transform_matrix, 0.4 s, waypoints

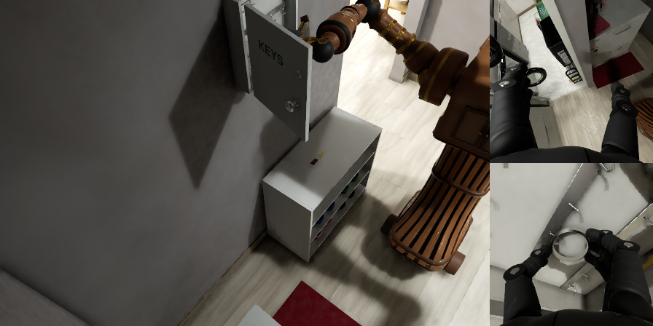R 418 -754 1467, -1 -100 -7, -64 5 -77, 59, tips 0 -40 145, 23 31 146, 0 36 147, -23 29 146. L 394 605 1482, 75 -8 -65, -38 -87 -33, 126, tips 0 76 145, 23 -74 147, 0 -74 147, -23 -74 147. Camera 1311 30 2216, -41 -47 -78, -66 74 -10
right matrix: -0.769 -0.640 -0.007 0.418 -0.037 0.055 -0.998 -0.754 0.638 -0.767 -0.066 1.467; gripper: 0.059; thumb: 0.000 -0.040 0.145; index: 0.023 0.031 0.146; middle: 0.000 0.036 0.147; ring: -0.023 0.029 0.146
left matrix: 0.540 -0.376 0.753 0.394 -0.493 -0.866 -0.078 0.605 0.682 -0.329 -0.653 1.482; gripper: 0.126; thumb: 0.000 0.076 0.145; index: 0.023 -0.074 0.147; middle: 0.000 -0.074 0.147; ring: -0.023 -0.074 0.147

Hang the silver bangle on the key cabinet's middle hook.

right matrix: -0.769 -0.639 -0.007 0.417 -0.037 0.056 -0.998 -0.755 0.638 -0.767 -0.067 1.467; gripper: 0.066; thumb: 0.000 -0.045 0.145; index: 0.023 0.036 0.146; middle: 0.000 0.041 0.147; ring: -0.023 0.034 0.146
